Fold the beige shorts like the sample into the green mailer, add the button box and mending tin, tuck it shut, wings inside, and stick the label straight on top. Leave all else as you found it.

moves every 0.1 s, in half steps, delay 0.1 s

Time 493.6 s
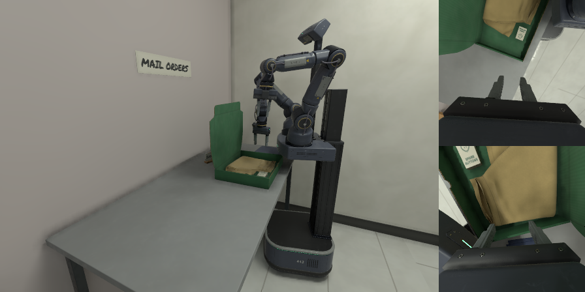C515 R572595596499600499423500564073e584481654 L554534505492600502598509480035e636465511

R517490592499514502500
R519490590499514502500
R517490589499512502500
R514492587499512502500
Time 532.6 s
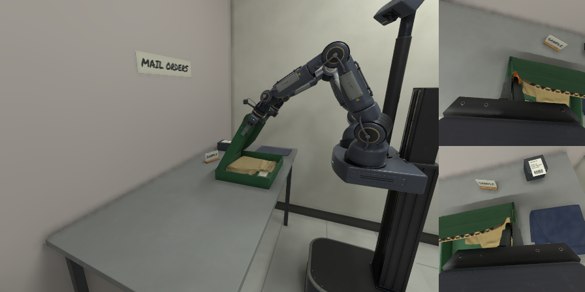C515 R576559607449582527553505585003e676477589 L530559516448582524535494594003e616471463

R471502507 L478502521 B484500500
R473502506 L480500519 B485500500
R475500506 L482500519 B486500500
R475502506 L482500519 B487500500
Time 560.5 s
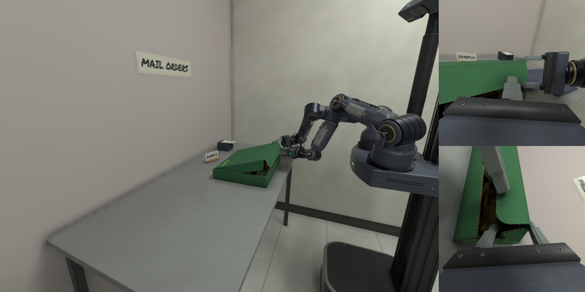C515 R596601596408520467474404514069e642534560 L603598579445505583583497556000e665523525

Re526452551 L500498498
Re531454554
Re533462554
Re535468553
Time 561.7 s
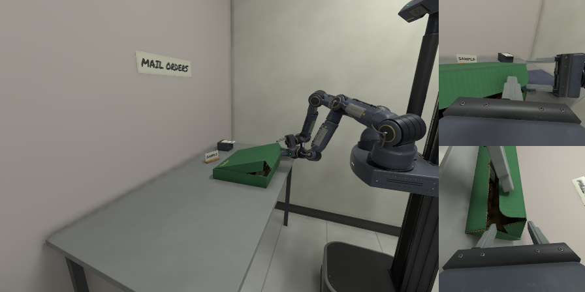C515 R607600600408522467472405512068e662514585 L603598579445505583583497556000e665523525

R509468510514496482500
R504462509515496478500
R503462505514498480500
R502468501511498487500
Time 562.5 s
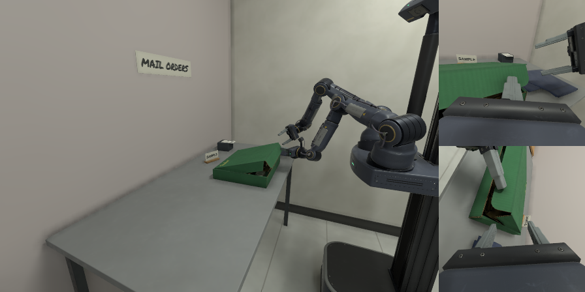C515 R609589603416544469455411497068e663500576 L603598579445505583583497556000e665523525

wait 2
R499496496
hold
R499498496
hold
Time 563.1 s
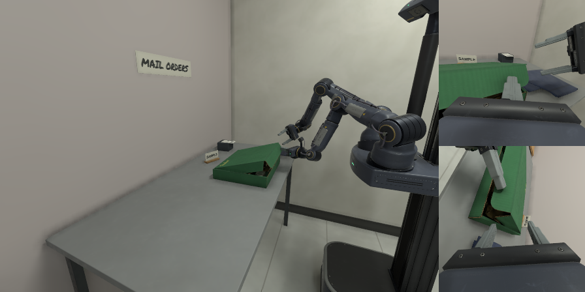C515 R609589603416544469455411498068e663499576 L603598579445505583583497556000e665523525

hold
R496490499503498495460
R488482503506498490460
R478476503509498488460
R472474502513498485500
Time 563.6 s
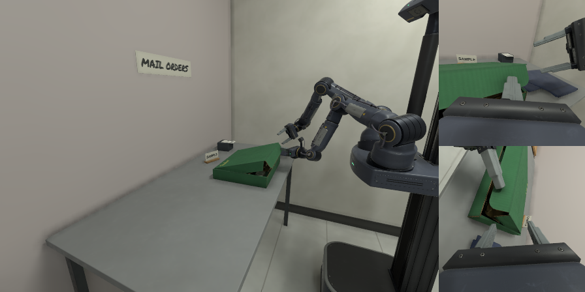C515 R607587604418549469451413495067e663496573 L603598579445505583583497556000e665523525

R471478499513496485460
R470484495513496485460
R464494488513496485469
R461500480513498485500e475506456
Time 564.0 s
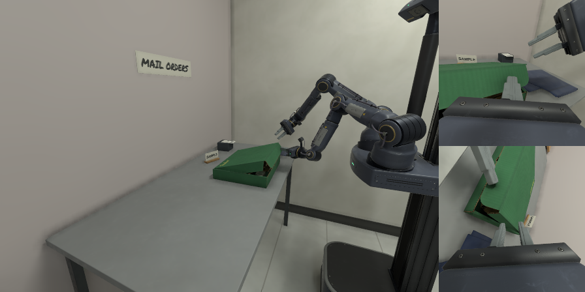C515 R601583604425559471442420486028e661494567 L603598579445505583583497556000e665523525

R458506471511498485500e473508453
R452508462511498485500e475508453
R456512459509498488500e487504470
R459516458508498490500e497500488
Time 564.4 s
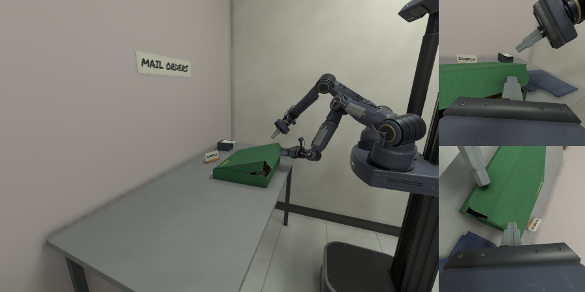C515 R591585598433570475434428478000e656495557 L603598579445505583583497556000e665523525

R462520460505498495500e501500504
R465526465503500497500e499506513
R475526473501500498500e494512508
R484522477
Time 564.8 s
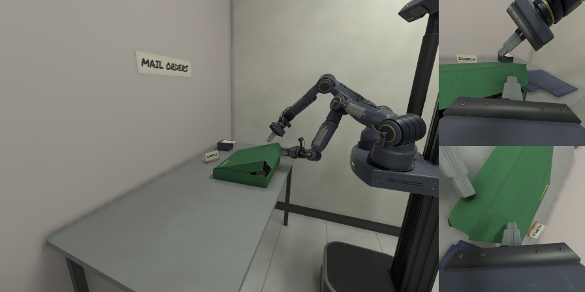C515 R582590590437574477430433475000e656495556 L603598579445505583583497556000e665523525

R494516485
R502512491
R503508497
R504504499
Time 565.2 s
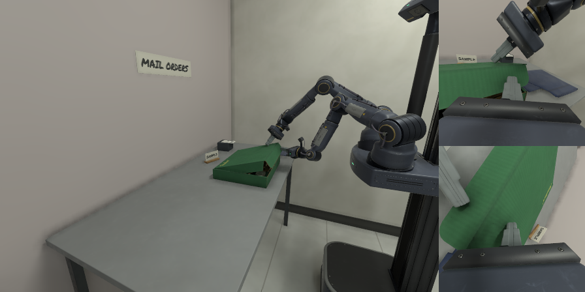C515 R580594587437575477430433475000e655497557 L603598579445505583583497556000e665523525

R504502499
R503504497
hold
hold
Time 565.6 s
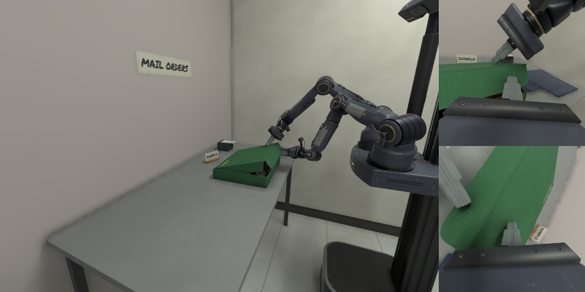C515 R581595587437574477430433475000e654497557 L603598579445505583583497556000e665523525

hold
R504504499 L500500498503500503500
R504508499 L500504500503500505500
R504508499 L500508500503498505500
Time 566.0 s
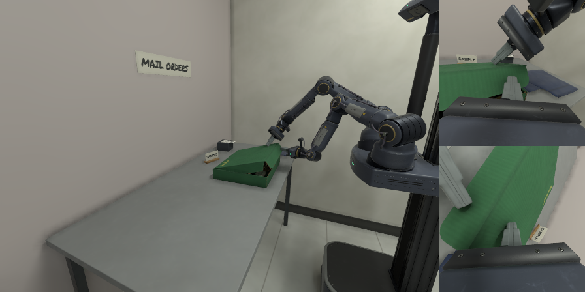C515 R581596587437574477430433475000e654498557 L603599579445503583583498556000e665525525

R504506499 L500508500
R503504497 L498508499500500502500
R501504498 L496508501
R501504498 L496508501500500502500
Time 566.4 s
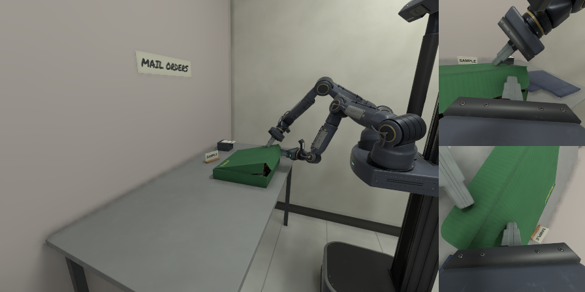C515 R581597587437574477430433475000e654498557 L603600579444501583583499556000e665527526

R503502497 L494508501
R503502495 L494508499500500502500
R501502496 L494508499503500503500
R501504498 L496508499
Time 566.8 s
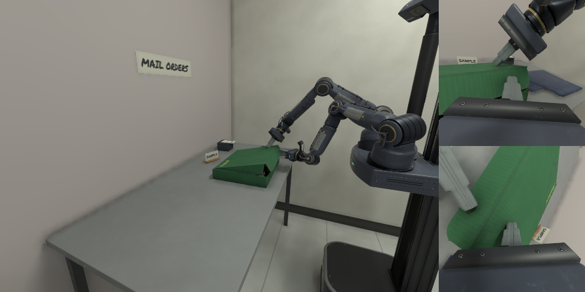C515 R582598587437574477430433475000e654499558 L602602580444500583583500556000e664530526

R501504498 L496508499500500502500
R501502498 L494506501
R501502498 L494506501500500502500
R503504497 L496506501
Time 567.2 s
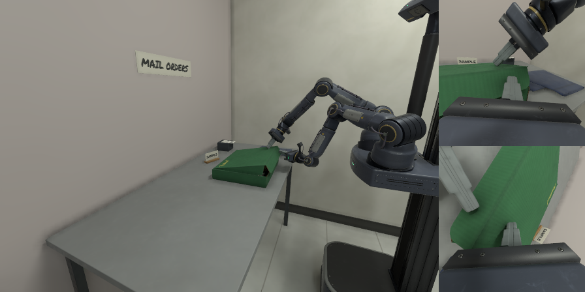C515 R582599587437574477430433475000e654499558 L601604580444498583583501556000e663533526

R503504497 L496506499500500502500
R501504498 L494504501
R501502498 L494504501502500501500
R501502498 L496506499
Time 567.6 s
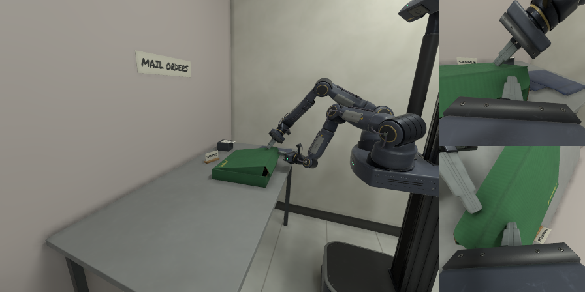C515 R582601587437575477430433475000e653500558 L600605581444497583583502556000e662535526

R501502498 L496504499500500502500
L498502499
hold
R501498496
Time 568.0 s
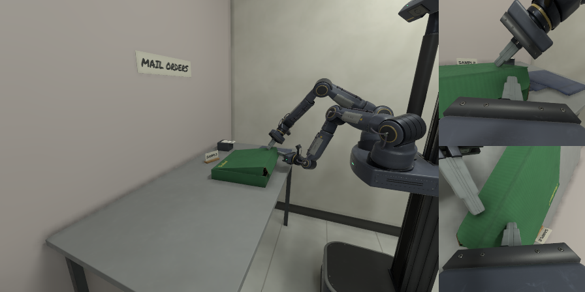C515 R582601587437575477430433475000e653500559 L599607581445495583583502556000e661537526

hold
R501498498
L500500498e478494495
Le454486488
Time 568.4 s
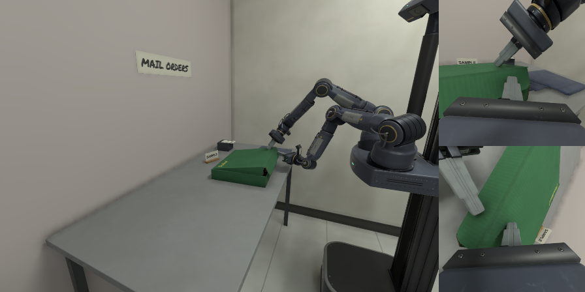C515 R582601587437574477430433475000e653500559 L599607581445495583583503556000e660537526

Le441484483
Le438486480
R499490502501506496500 L501496498500498500500
R498482511500512492500
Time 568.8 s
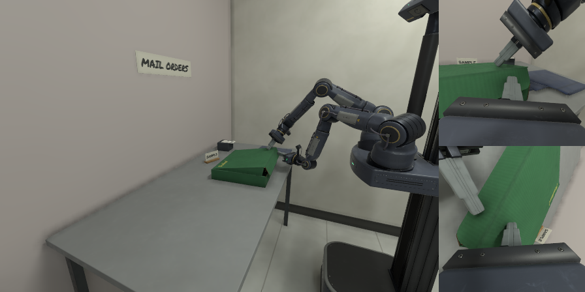C515 R582601587438575478429434475000e653500559 L599607581444495583583502556000e650534523

R496474517499518488500 L504496499500498500500e498498499
R495474524498522484500 L504496499500496500500e498496499
R494482528498522482500 L506498499500494500500
R495492530497522480500 L506498501
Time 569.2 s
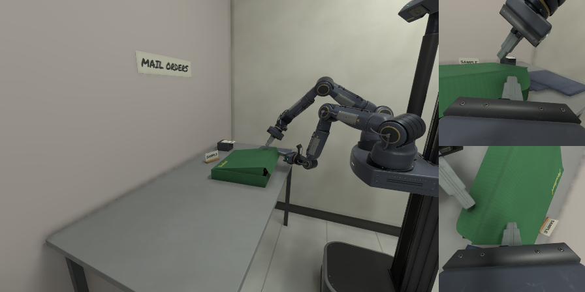C515 R581596593444582486419443488000e652499553 L600606581441496581581503559000e650533523

R496500534497524480500 L507498503500496500500
R499502539497524480500 L504498501
R501504541497522480500 L507498503500498500500e496502499
R502504543497522480500 L507500504500498500500e489502496
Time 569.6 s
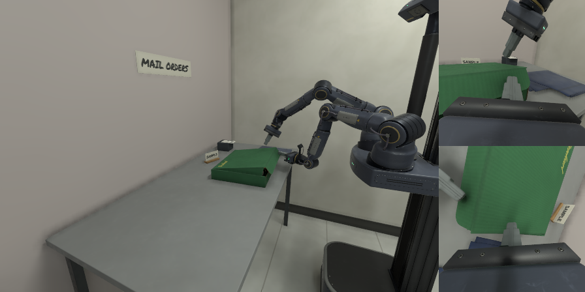C515 R580596600454588492411454502000e649504551 L600606582440496580580503560000e650533523

R499506541497524480500 L508502506e491508498
R496506538497524480500 L507502504500498500500
R493508532497522480500 L508504506
R490512527497522480500 L508504508502498501500
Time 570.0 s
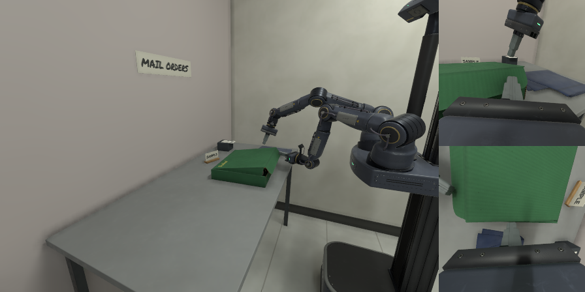C515 R579598610469595497407471521000e645516555 L602607584439496579579503562000e650533523

R484528520497524480500 L508508508
R481546515498524482500 L508508508500498500500
R483552508497518486500 L506506509
R486546503498512490500 L506504507
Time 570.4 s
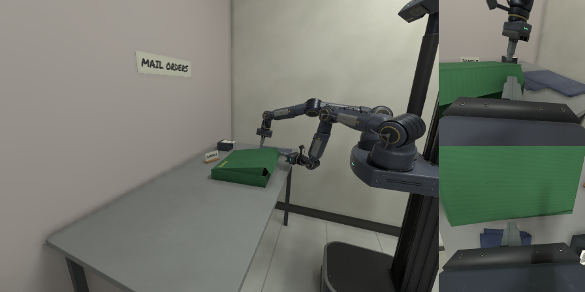C515 R575607614483599499408484537000e644534564 L603609586437495578578503563000e651536523

R493526497499506496500
R499508496
hold
R501498496500500500500
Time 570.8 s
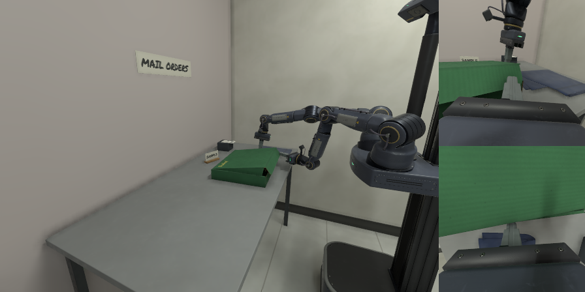C515 R574611614485599499409486539000e645540568 L604609586437495578578503563000e651536524

hold
hold
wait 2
R503496497
R505494497
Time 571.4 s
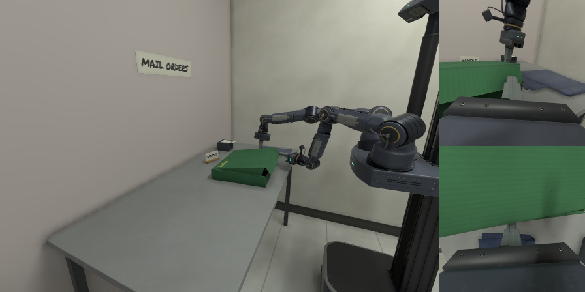C515 R574611614485599499409487539000e645541568 L604609586437495578578503563000e651536524

hold
hold
hold
R501502496
R498510492
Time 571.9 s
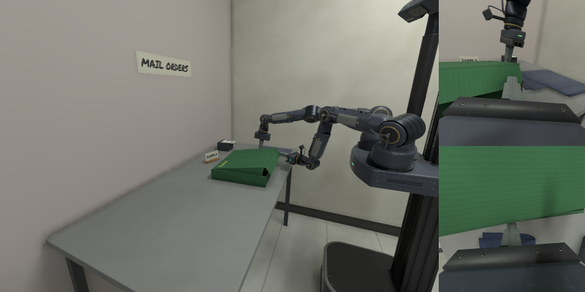C515 R574611614485599499409487539000e645540568 L604609586437495578578503563000e651536524

R498516492502502501500
R499516494
R501514494 L501498498
R501510496
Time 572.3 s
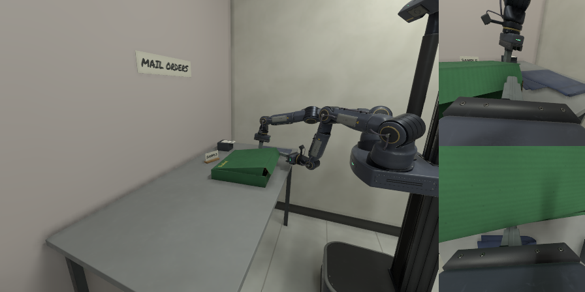C515 R574615614485599500410486540000e645542567 L604609586437495578578503563000e651536524

R501510496
hold
hold
hold
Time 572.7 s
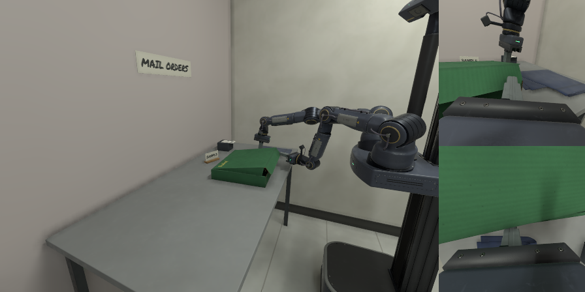C515 R574615614484599500409486540000e645543568 L604609586438495578578503563000e651536524

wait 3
R501510496
hold
hold
L498500500500498500500
L494502501
L492504502
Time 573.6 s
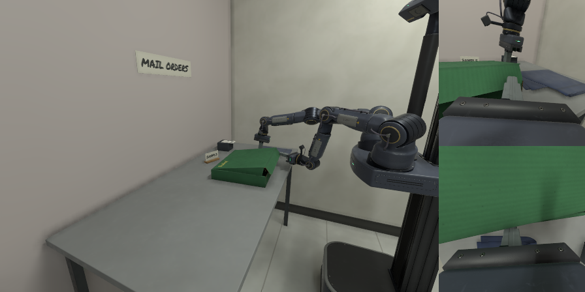C515 R574615614484599500409486540000e645543568 L604610587437495577577503563000e651537524

L492502502
L492500502
L490498502
L490496502
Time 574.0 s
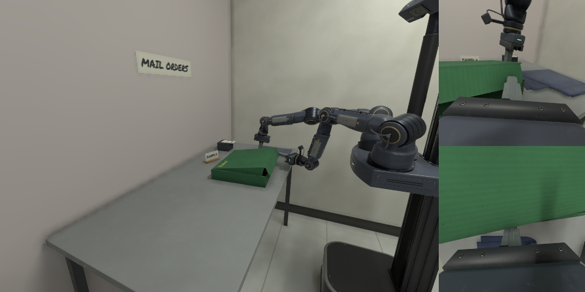C515 R574615614485599500409486540000e645543568 L602610587437495577577503563000e650538523

L490492502
L490490502
L492488502
L492488502
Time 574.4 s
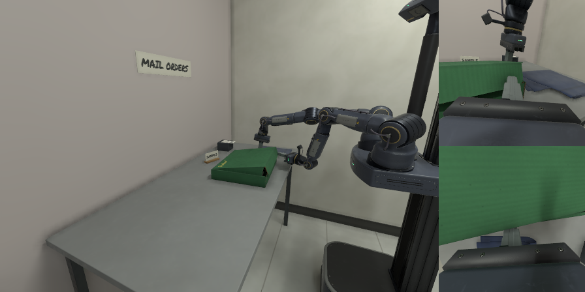C515 R573615614484599500409486540000e645543568 L601609588437496577577503563000e649537523

L492488502
L494488501
L496488501
L496490501
